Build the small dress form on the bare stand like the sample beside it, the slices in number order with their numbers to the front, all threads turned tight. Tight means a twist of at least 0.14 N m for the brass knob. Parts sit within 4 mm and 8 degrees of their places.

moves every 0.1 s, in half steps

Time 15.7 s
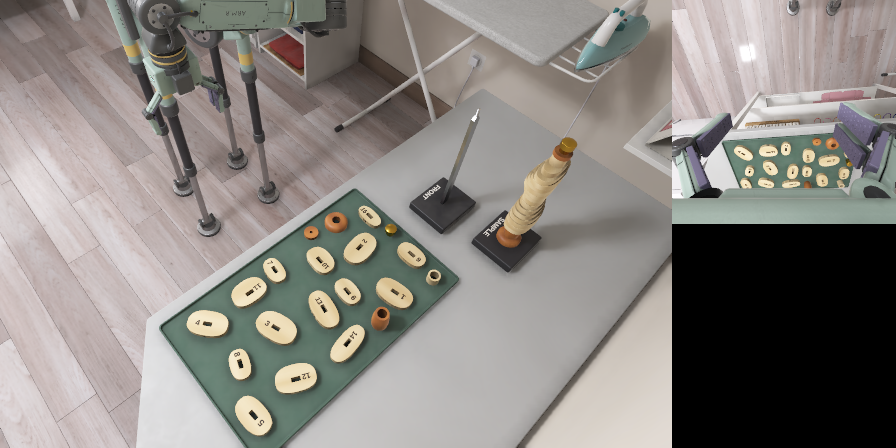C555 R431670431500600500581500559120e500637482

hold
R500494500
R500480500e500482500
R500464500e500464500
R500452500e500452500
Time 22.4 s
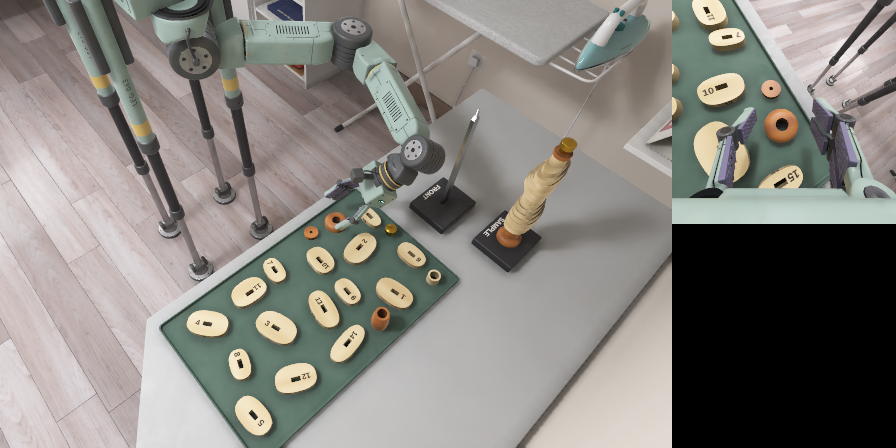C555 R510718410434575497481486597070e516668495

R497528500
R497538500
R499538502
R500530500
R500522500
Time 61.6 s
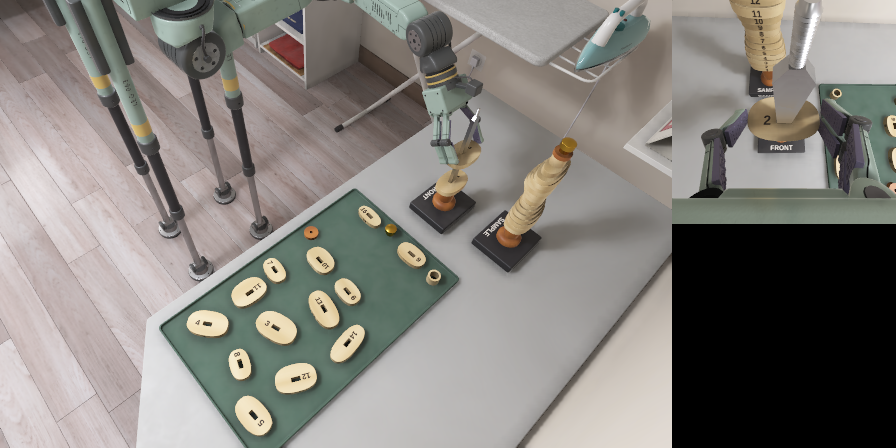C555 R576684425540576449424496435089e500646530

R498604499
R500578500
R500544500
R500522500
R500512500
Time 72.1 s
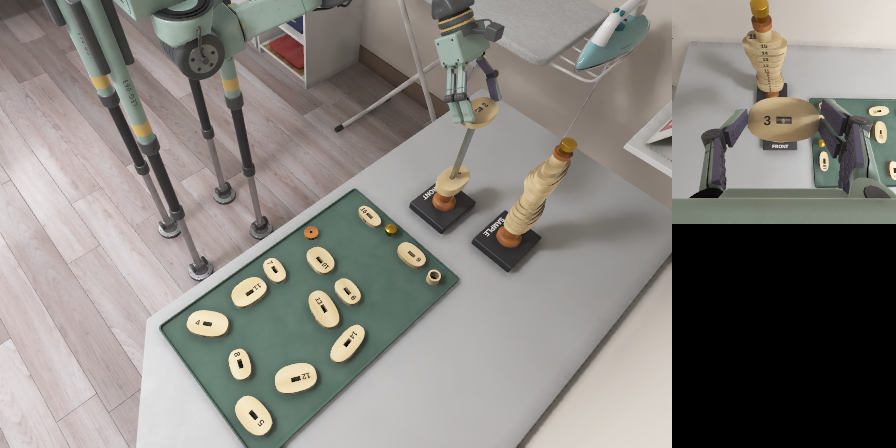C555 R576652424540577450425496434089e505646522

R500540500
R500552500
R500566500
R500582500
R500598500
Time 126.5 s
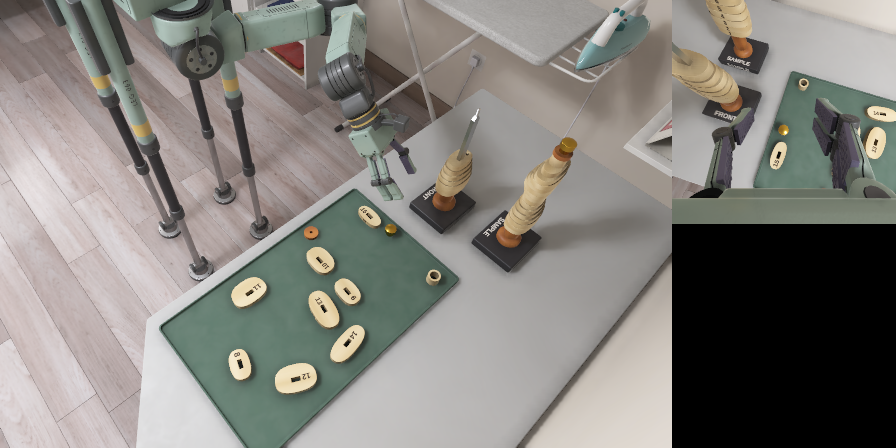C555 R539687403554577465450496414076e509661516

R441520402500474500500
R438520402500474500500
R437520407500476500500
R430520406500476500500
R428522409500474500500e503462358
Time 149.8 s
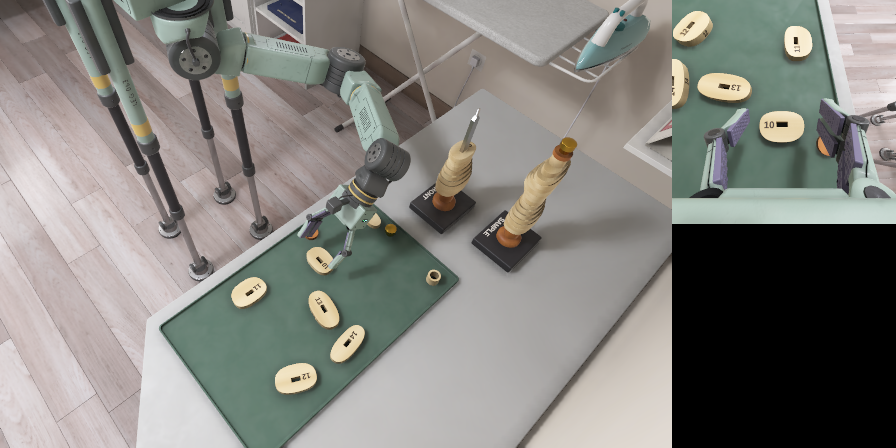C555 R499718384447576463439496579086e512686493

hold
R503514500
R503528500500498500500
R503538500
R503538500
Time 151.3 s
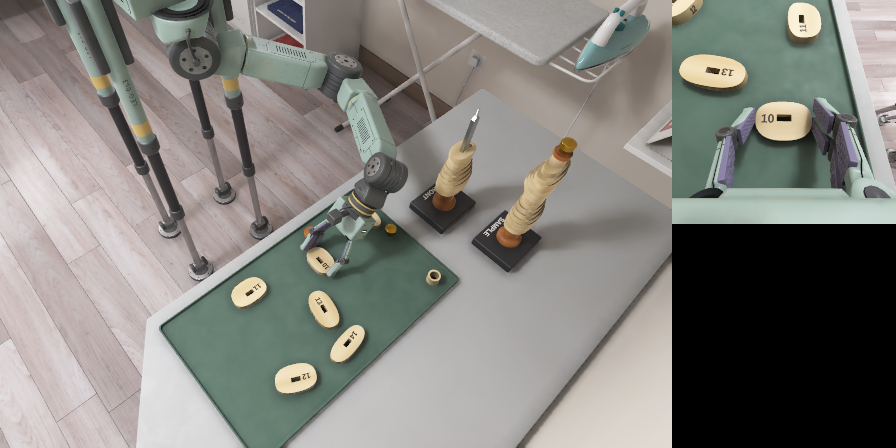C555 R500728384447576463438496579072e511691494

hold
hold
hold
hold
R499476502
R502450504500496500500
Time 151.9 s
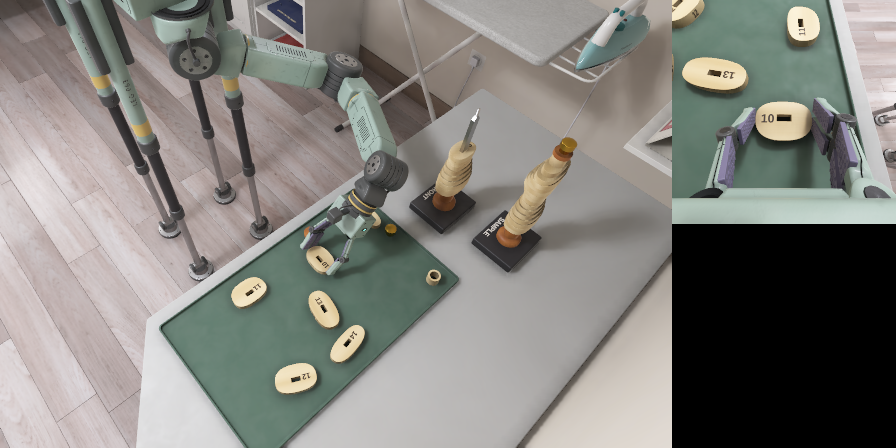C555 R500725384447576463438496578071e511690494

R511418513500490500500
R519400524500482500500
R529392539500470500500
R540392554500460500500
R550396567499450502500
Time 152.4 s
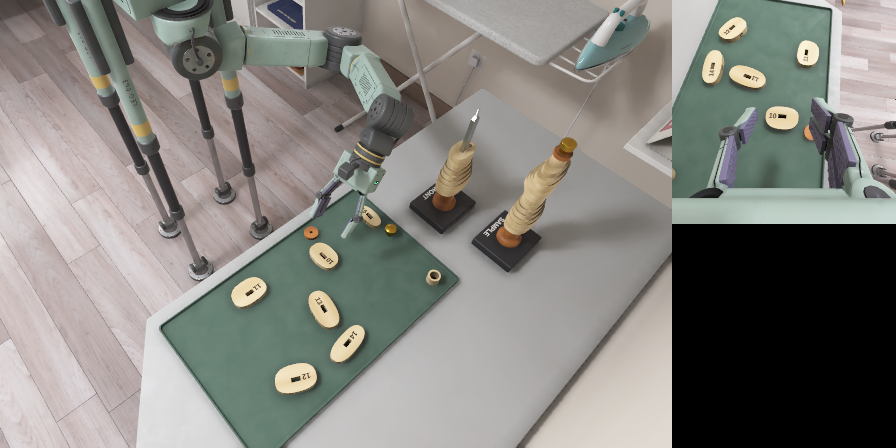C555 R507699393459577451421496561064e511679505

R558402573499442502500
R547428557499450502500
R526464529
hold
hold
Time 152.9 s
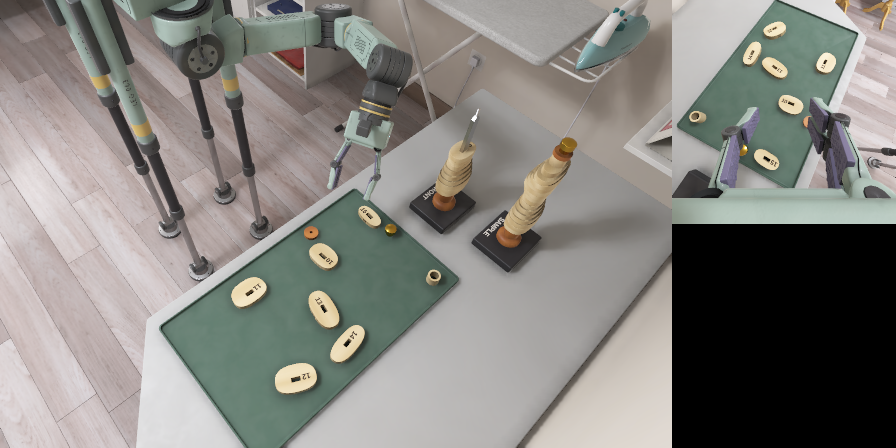C555 R515687402473576441407496537063e506672520

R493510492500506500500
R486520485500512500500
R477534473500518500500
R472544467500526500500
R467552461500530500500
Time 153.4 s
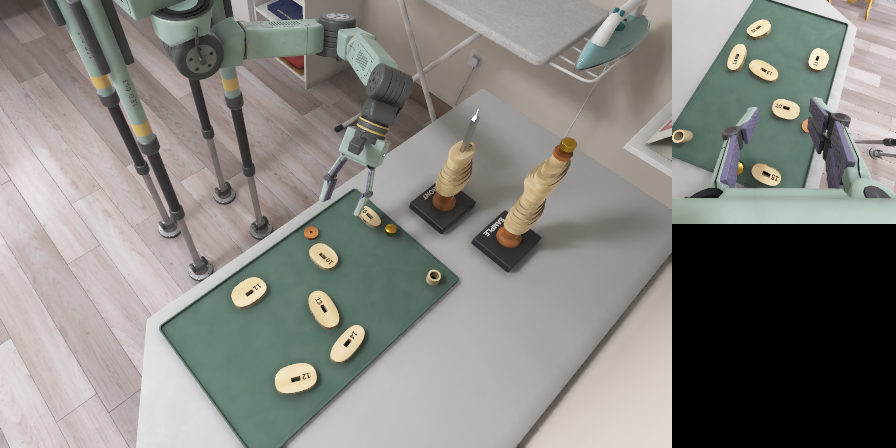C555 R510694397465576446414496551063e508675514

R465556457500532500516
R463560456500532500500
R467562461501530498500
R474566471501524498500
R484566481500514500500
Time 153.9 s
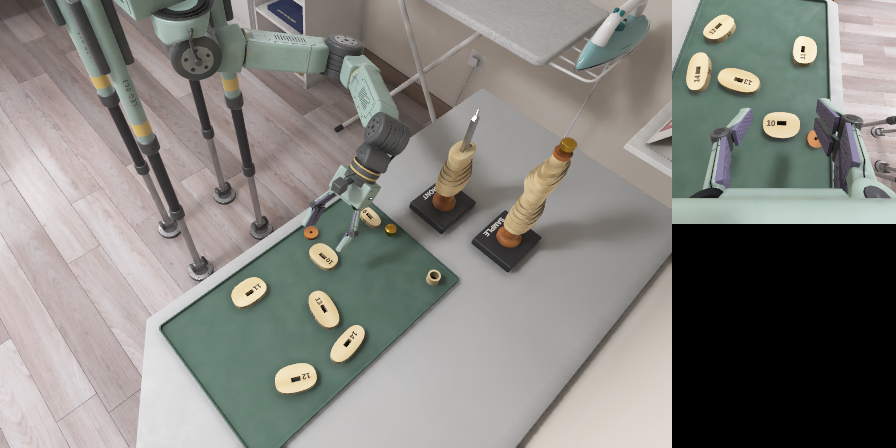C555 R502711387453577457429496570079e512682501

R493554490500506500500
R496538495500502500500
R498522499
R500510500
R502504501
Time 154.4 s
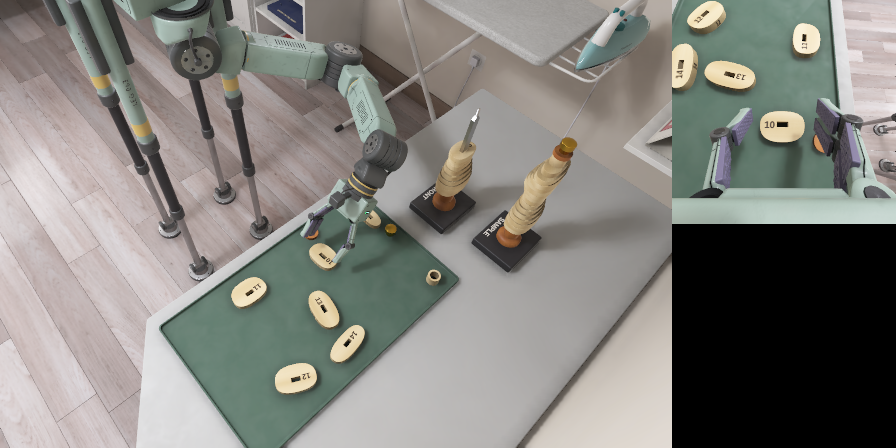C555 R501718386452576458430496572079e511686499

hold
hold
hold
R500512500
R502526501
R502536501500502500500
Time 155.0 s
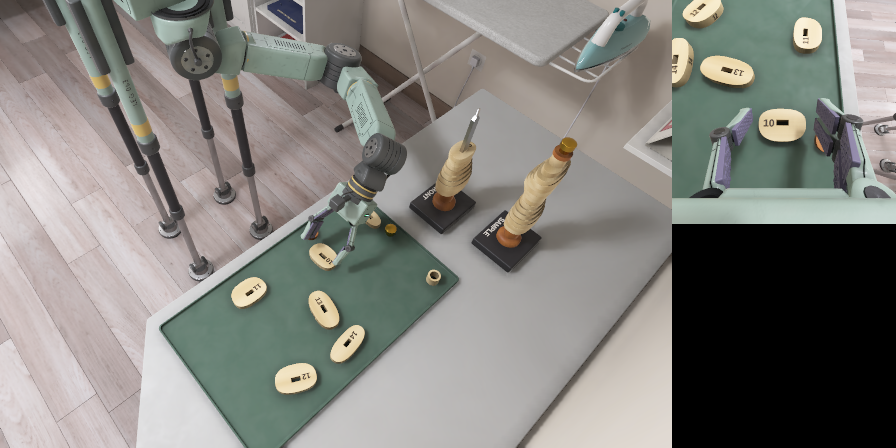C555 R501722387452577458430496572079e510688499

R502538501
R500530500
R500522500
R500512500
hold
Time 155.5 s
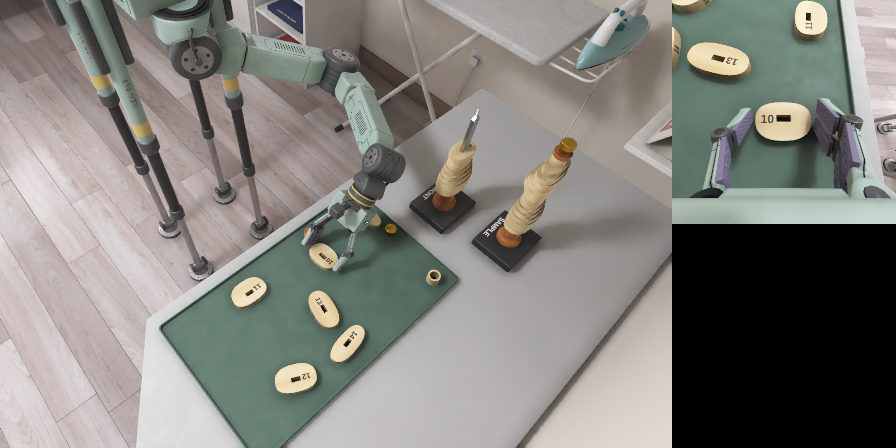C555 R502728387451576458431496572079e509691499

R500502500
R500502500500500500484
hold
R500500500
hold
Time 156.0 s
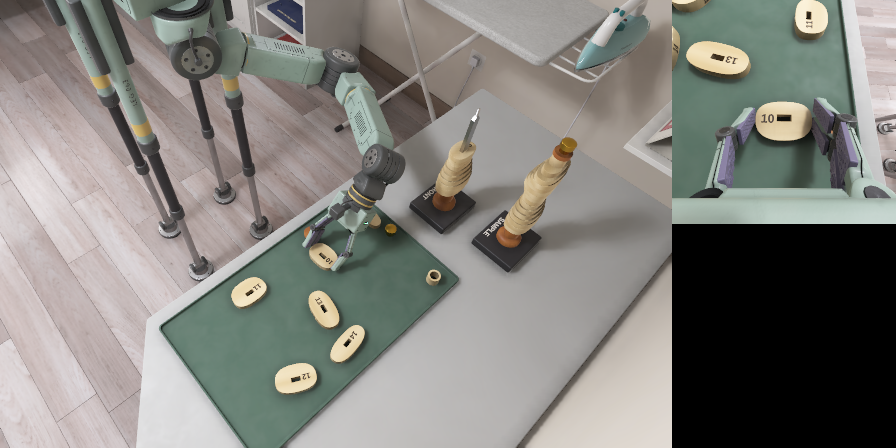C555 R502728387451576458431496572072e509691499

hold
hold
hold
hold
R502476501500498500500
R503450502
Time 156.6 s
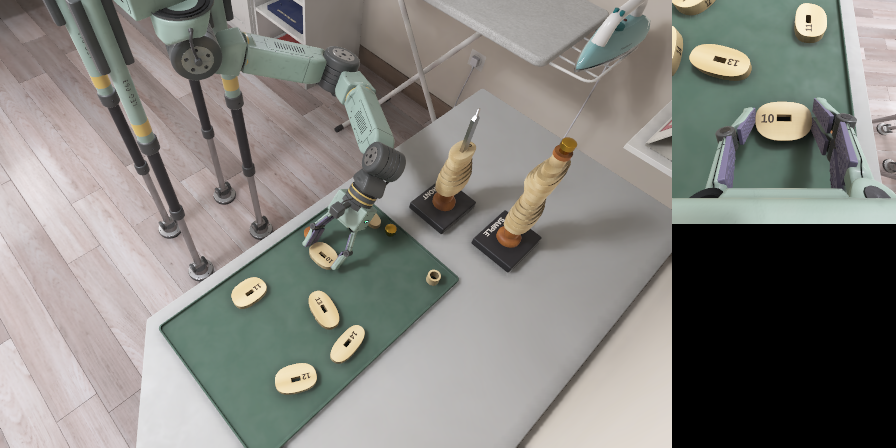C555 R502725387452576457430496572071e509691500

R511420513500492500500
R517404520500484500500
R530390537500470500500
R539388548499462502500
R549394561499452502500
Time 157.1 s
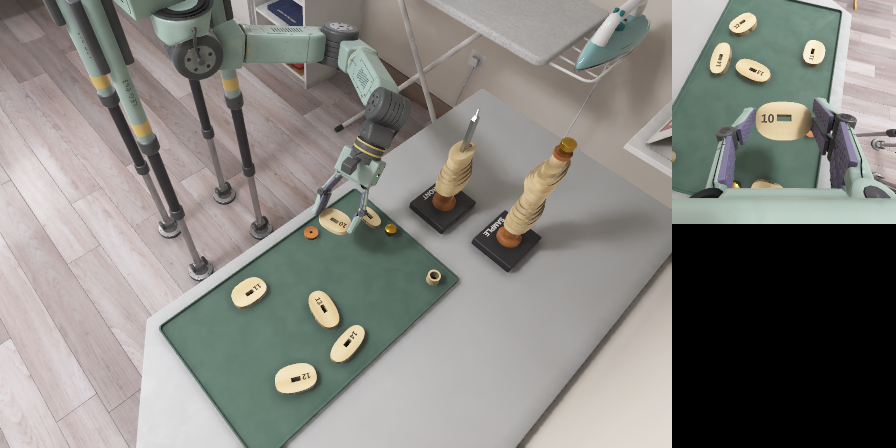C555 R509699395463576447416496554071e510679509

R556404569499446502500
R561408570500440500500
R566408566500438500500
R569406558500438500500
R573404549500436500500
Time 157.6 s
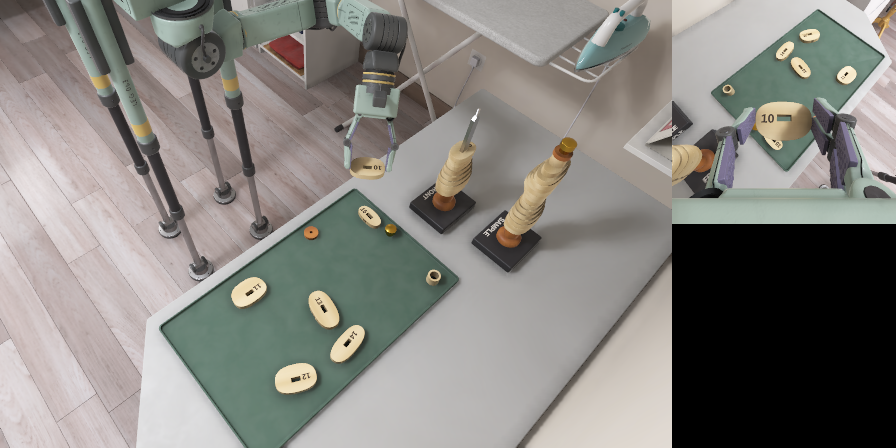C555 R525675412495576436400496502071e501664529

R578398540500434500500
R579398531500436500500
R588400525500436500500
R596410521500440500500
R609426521500448500500
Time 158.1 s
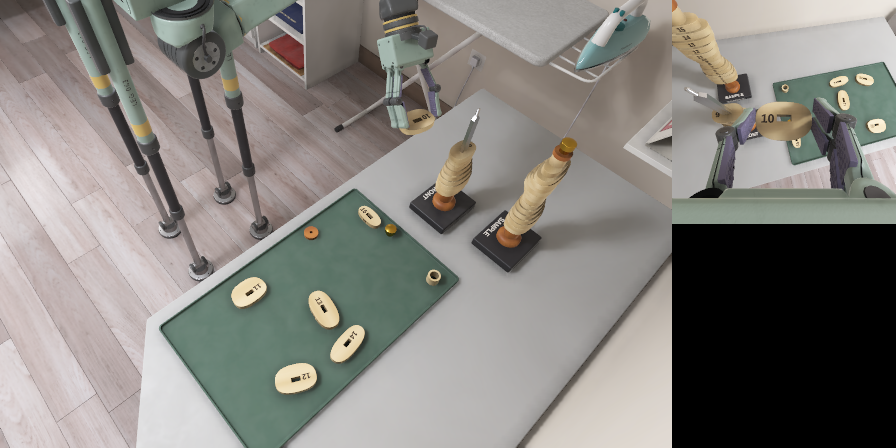C555 R547650419529577443414495450071e497641531

R618444522500458497500
R615468523500472497500
R599488521500484497500
R577500517500492500500
R554504510
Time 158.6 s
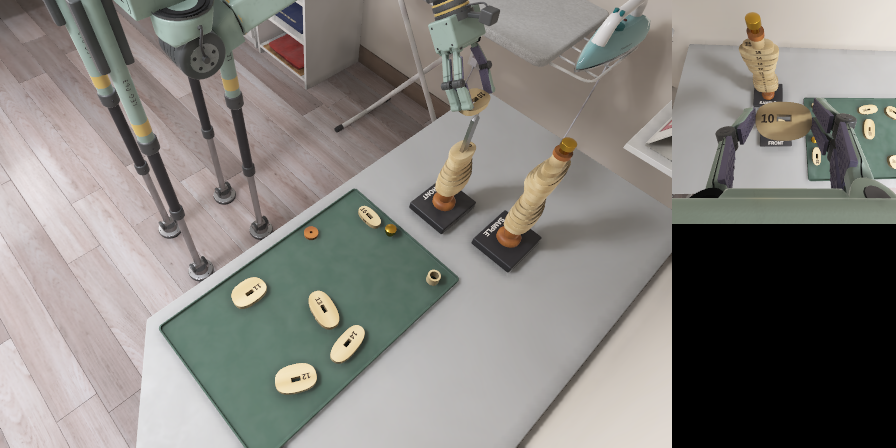C555 R572644424539577449425495435071e501634524

R534506505
R516506502
hold
hold
R500500500
hold
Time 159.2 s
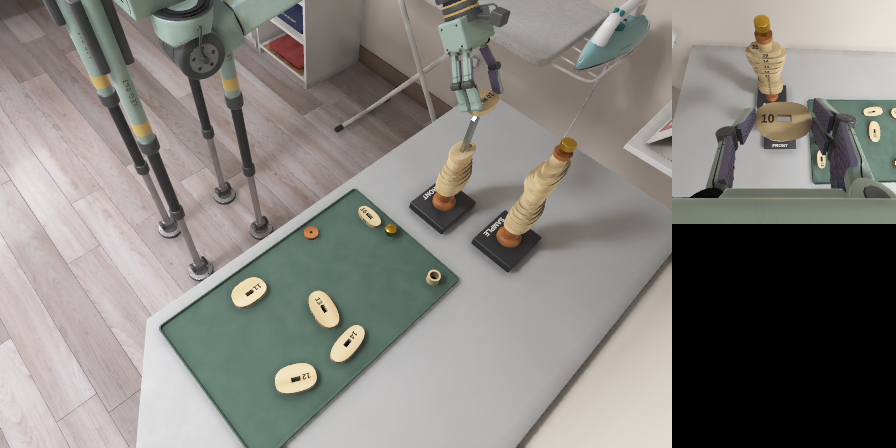C555 R576645425539577449424495435071e502634522

hold
hold
R497504500500498500500
R496506502
R496506502
R499506502
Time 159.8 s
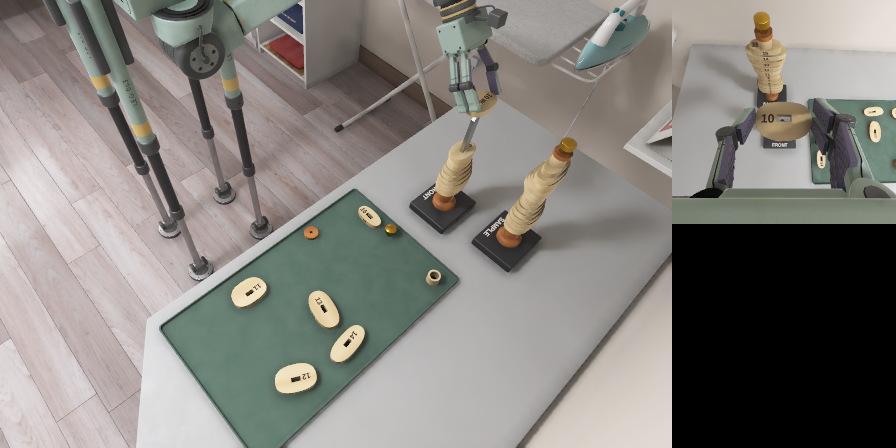C555 R575646425540577450425495434071e502634523

R502514501
R502522501
R500532500
R500536500
R500538500
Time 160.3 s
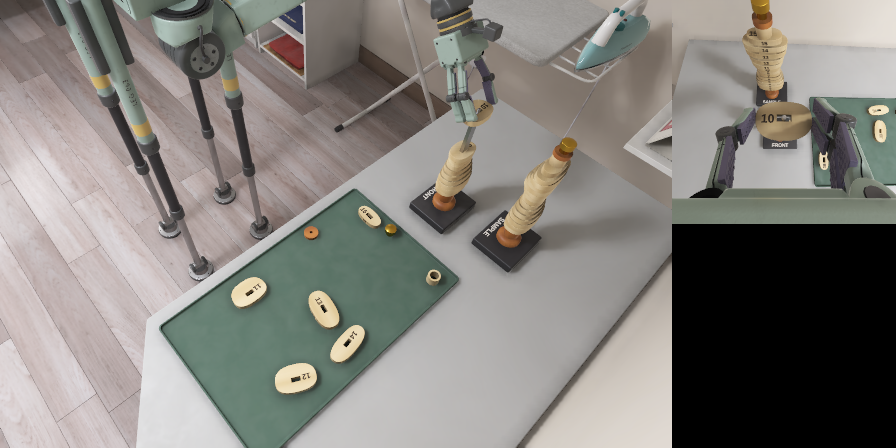C555 R575653425540577450425495434071e502638524

R500540500
R500552500
R500564500
R498576499
R500580500
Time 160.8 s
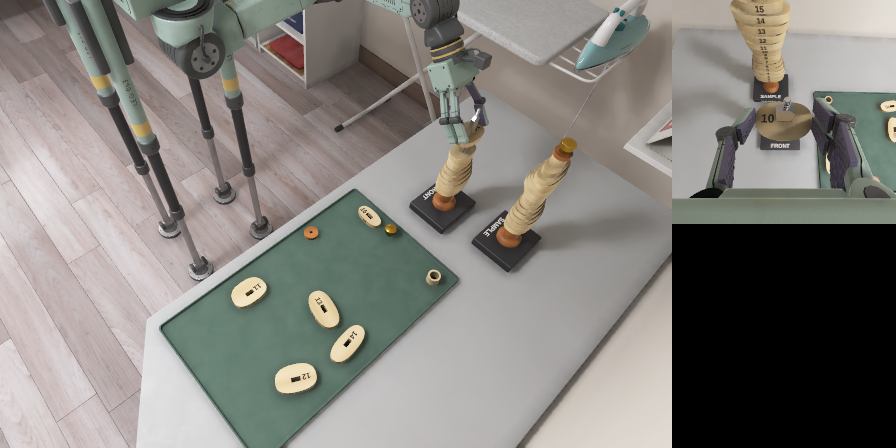C555 R575668425540577450425496434071e501645527

R500560500
R500538500
R500518500
R500510500
hold
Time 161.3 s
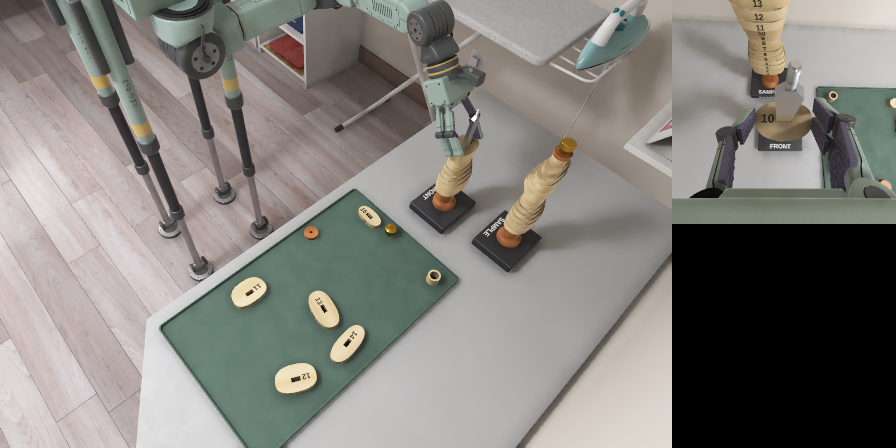C555 R575676425540577450425495434071e501650529

R500502500500500500513
hold
hold
hold
hold
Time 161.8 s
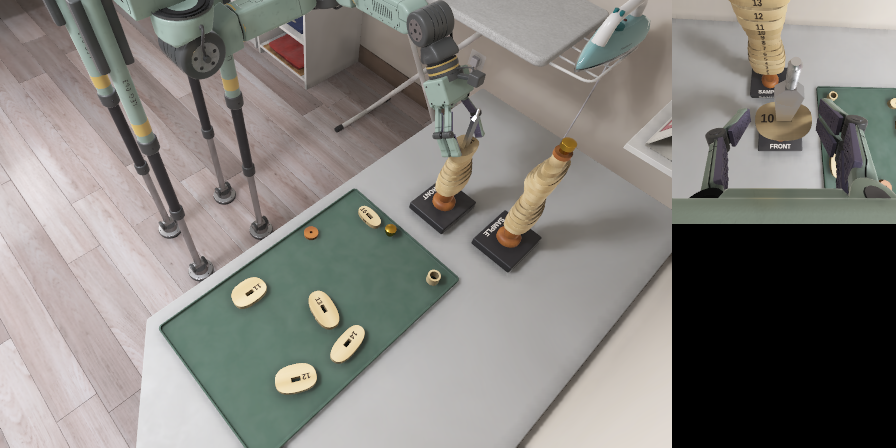C555 R575676425540577450425495434084e501650529

hold
R486494512
R468490526e480504527
R441488533
R421492526
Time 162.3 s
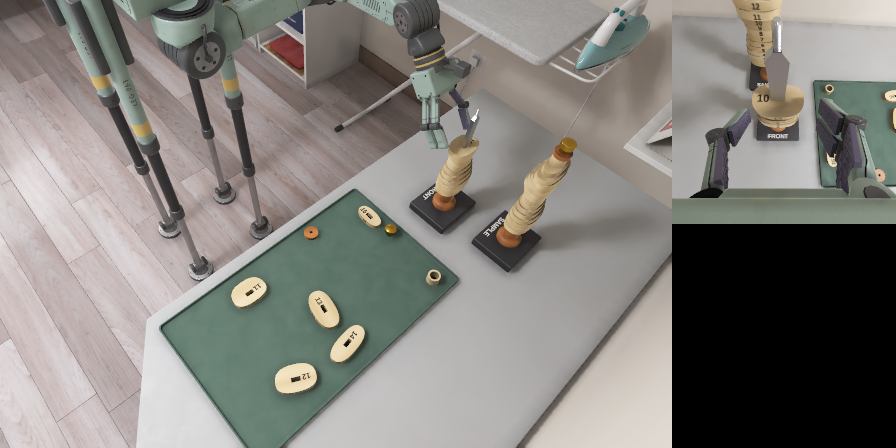C555 R567674430540576450425495434084e497650534

R407502498
R399512468502502501508
R405522437
R417530424
R424534414499502502500
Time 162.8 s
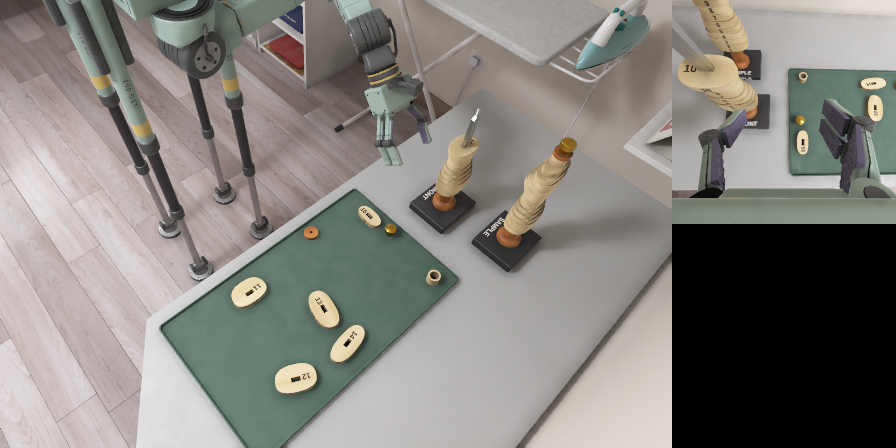C555 R543679418540577450425496434092e495648536

R428534412
R427532414500502500500
R422534417500502500500
R418534422
R416534425500502500500
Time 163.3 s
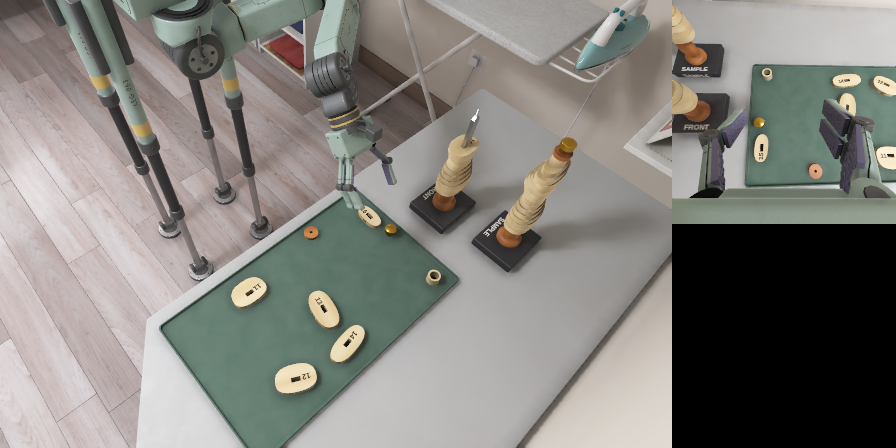C555 R524688397539577449424496435092e506645520

R412534430
R409532435
R405532440
R403532443500502500500
R400534446
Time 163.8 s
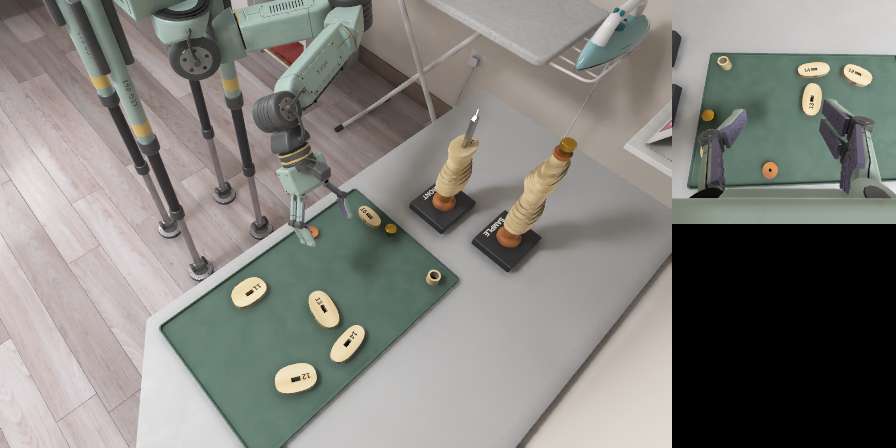C555 R500696381539577449423496436092e515645496

R396534448
R396532453
R396536456500502500500
R400540456
R405546457e486520378
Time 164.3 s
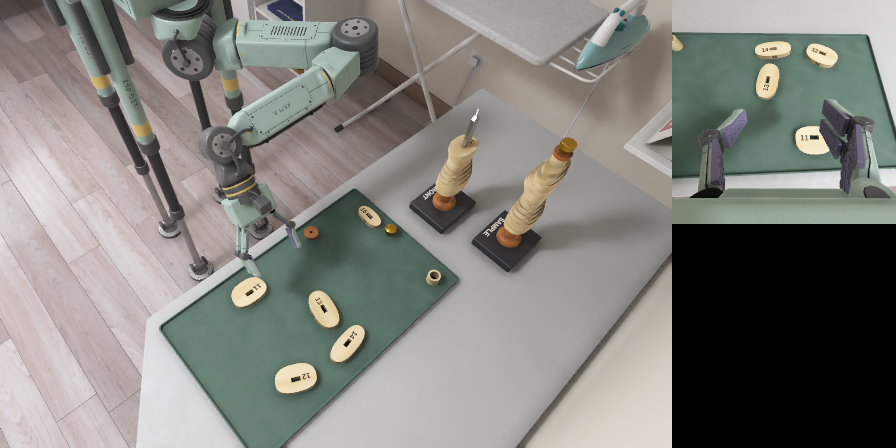C555 R474706369539577449423496436092e517649465

R416550463e477522386
R431550472500502500500
R454546481
R476538489
R489526494
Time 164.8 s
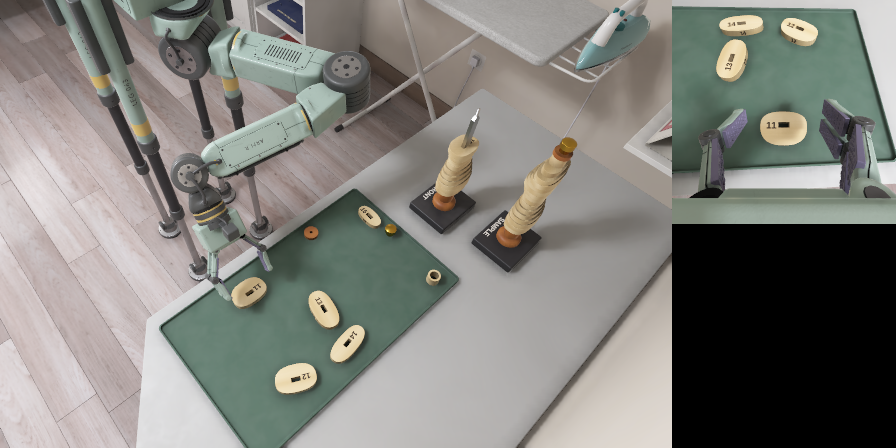C555 R461717363538577448422497437092e512655444

R496512499
R500504500
hold
hold
hold
R500514500
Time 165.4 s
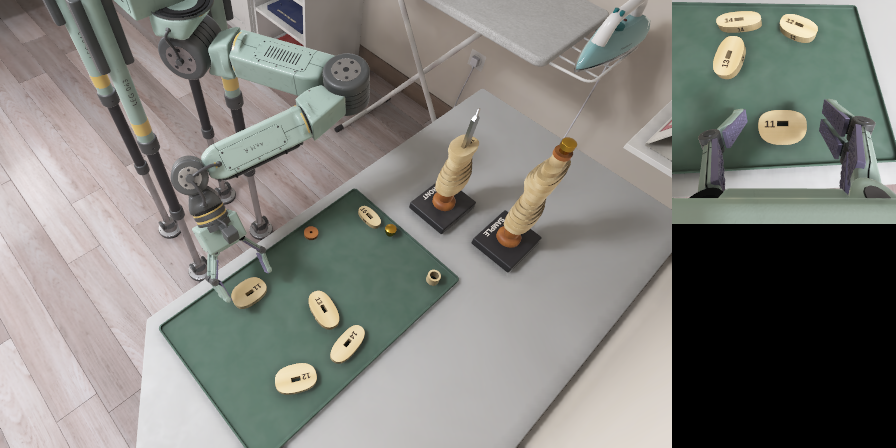C555 R460718363538577448422496437092e512656443

R502528501
R502538501
R500538500
R500530500500498500500
R500520500
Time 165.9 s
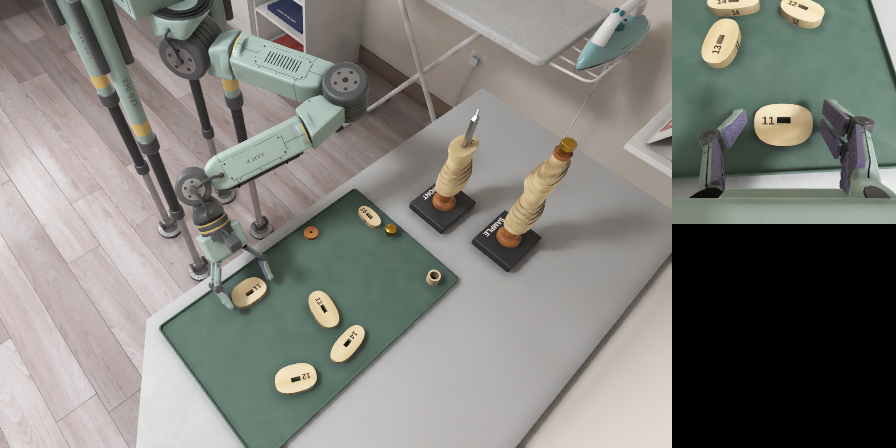C555 R461727363539577449423496436092e512661443

R502512501
R500508500
hold
hold
R500500500500500500477
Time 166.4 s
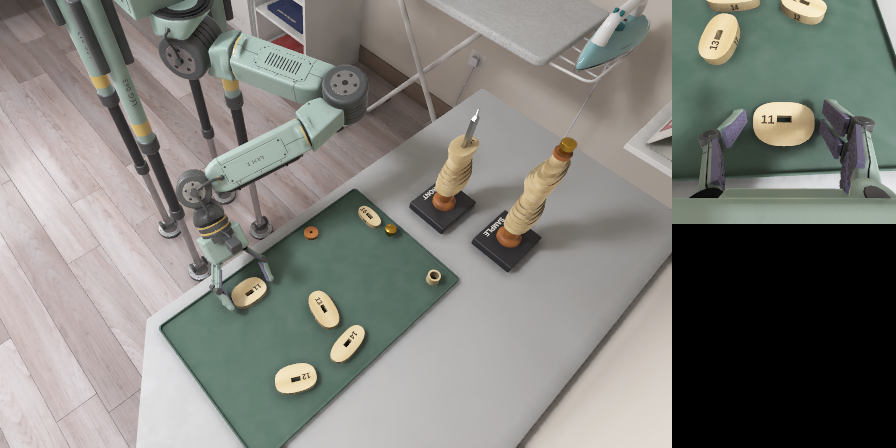C555 R461728363539577449423496436092e511662442

hold
hold
hold
hold
hold
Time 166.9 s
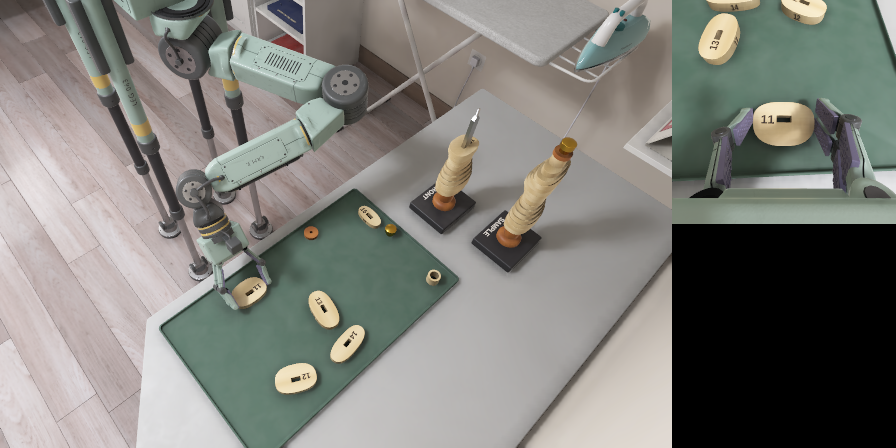C555 R461728363539577449423496436077e511662442

hold
hold
R502478501
R506456502
R517430507
R528416516e516442546
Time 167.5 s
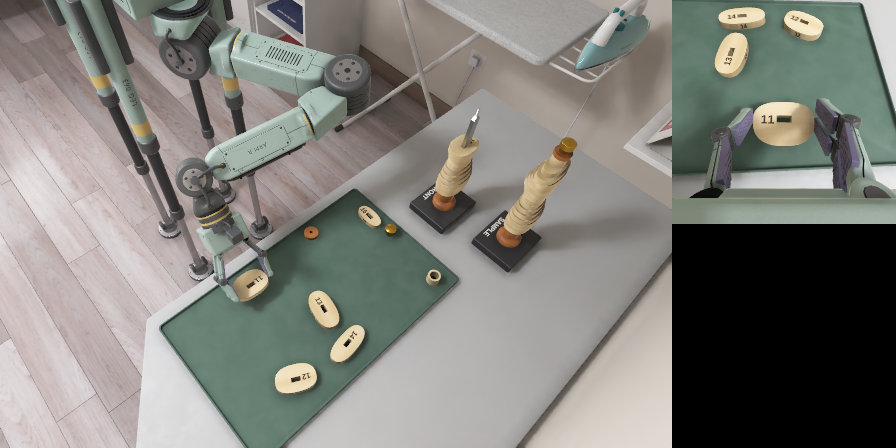C555 R463718364539577449423496436077e513658445

R543406522
R556404529
R567408534
R573414539
R579422541
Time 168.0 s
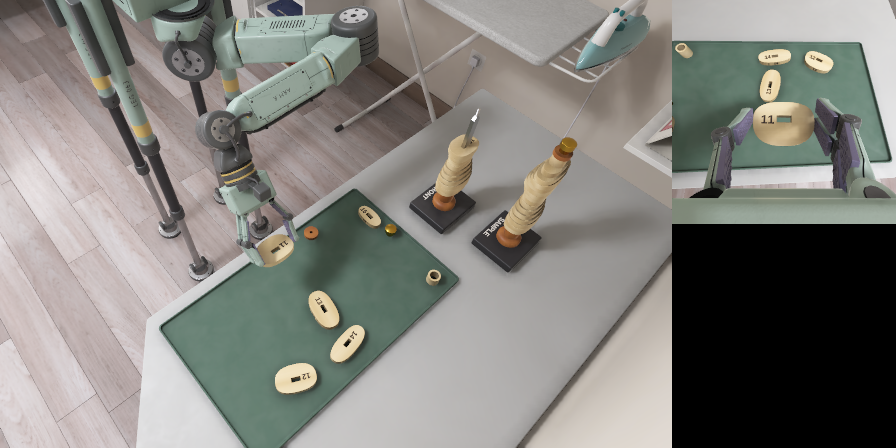C555 R478694373538577449423496437077e516644467

R582422543500498500500
R582428543
R584430545
R588432545
R588434545
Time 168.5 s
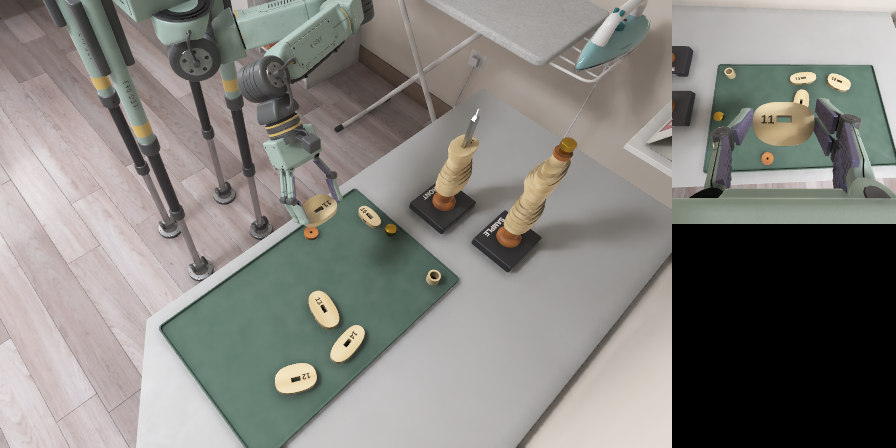C555 R500676384538577449423496436077e514641495

R588434545500498500500
R589434548
R589436548
R590438546
R590440546501498498500
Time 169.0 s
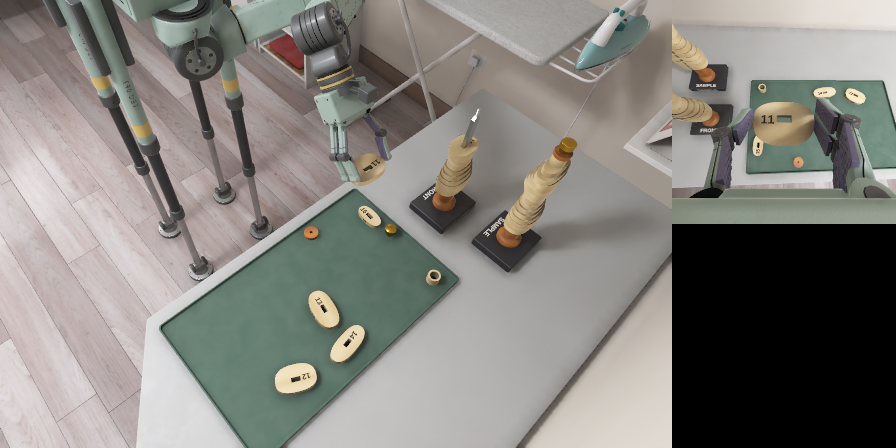C555 R523660396538577449424496436077e509642512

R593442549
R590446549498498499500
R592450550498496499500
R598458552
R600466554
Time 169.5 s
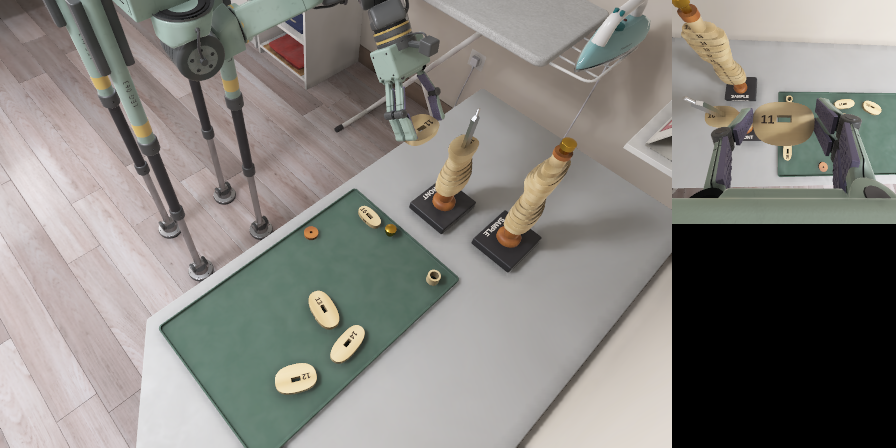C555 R547647410539577449425496434077e506642518

R602476553
R602486553
R595494550
R581500545
R561502532
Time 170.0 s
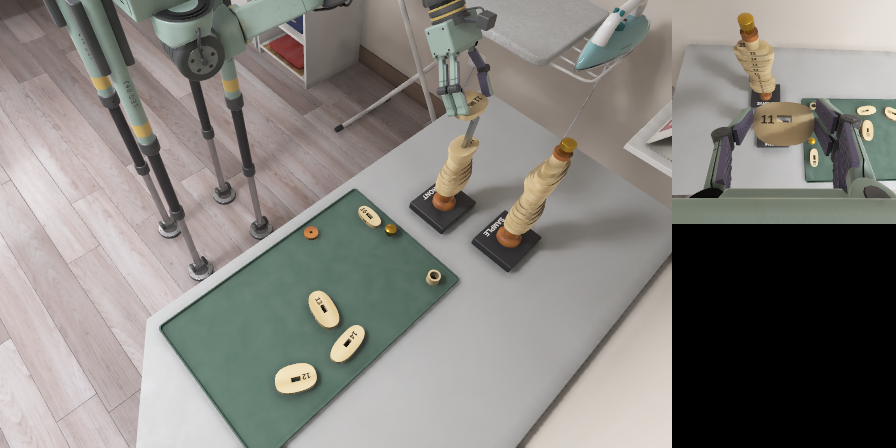C555 R571644422539577449425496434077e506644519

R543504522
R526504512
R511502506
R503500502
hold
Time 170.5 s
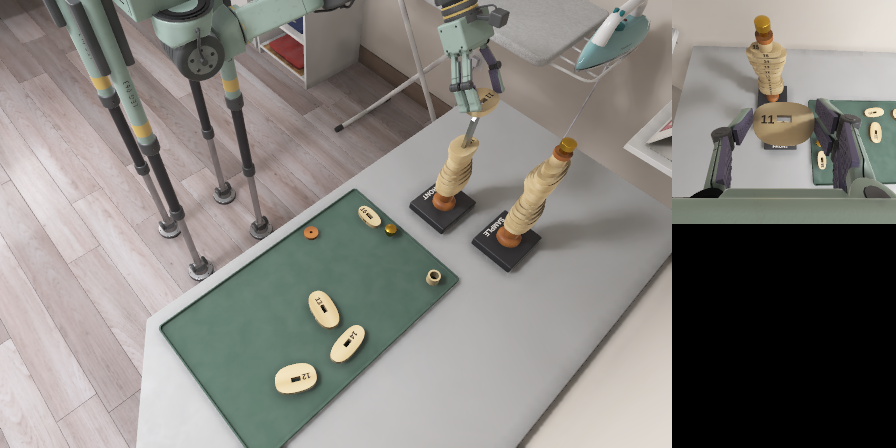C555 R576645425540576450425496434077e506645519

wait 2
R497504500
R497508500
R499516502
R499524502
R499532502
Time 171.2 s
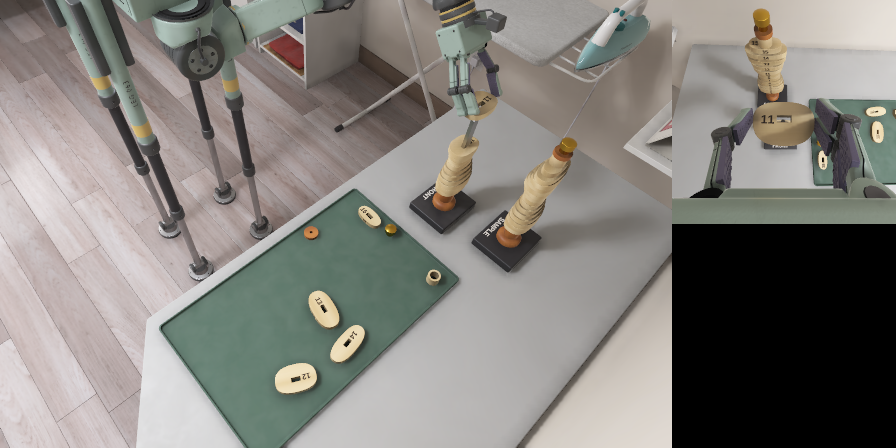C555 R575648425540576450425496434077e506646520

R500536500
R500540500
R500542500
R500552500
R500562500
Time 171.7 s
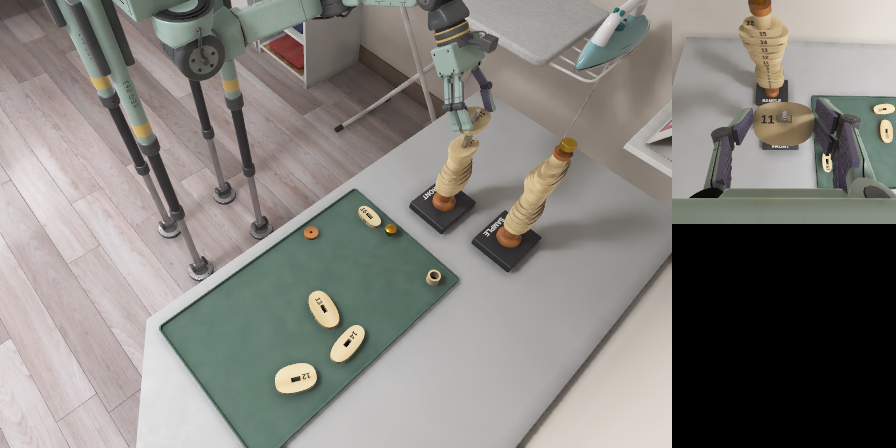C555 R575659425540576450425496434077e505653522

R500566500
R500562500
R498546499
R498528499
R500512500
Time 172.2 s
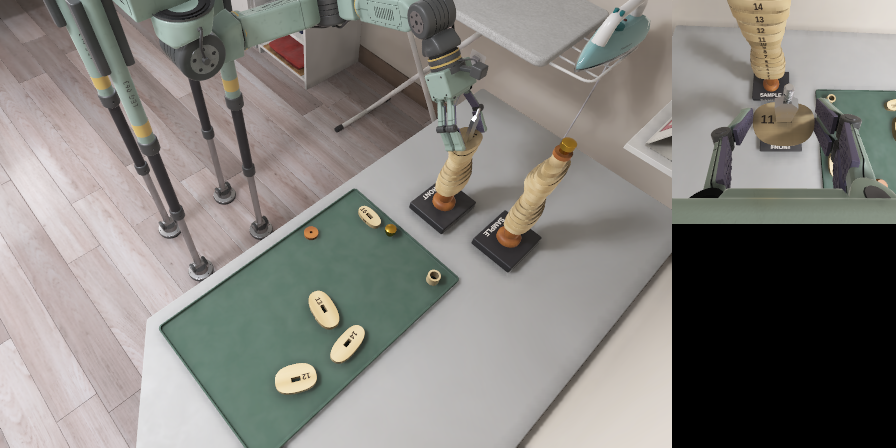C555 R575672425541576450425496434077e504660525

R500508500502500501513
hold
hold
hold
hold
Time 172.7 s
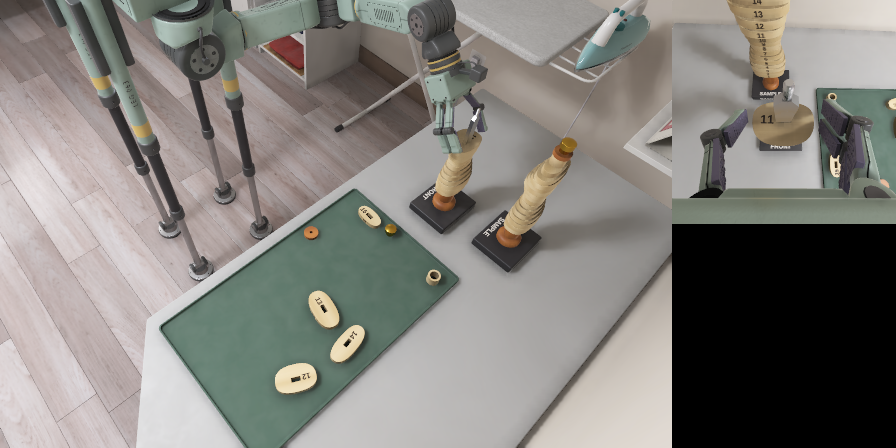C555 R575673425540577450425496434090e504661525

hold
R486496512
R468490523
R440488528500502500500
R420492518500506500500
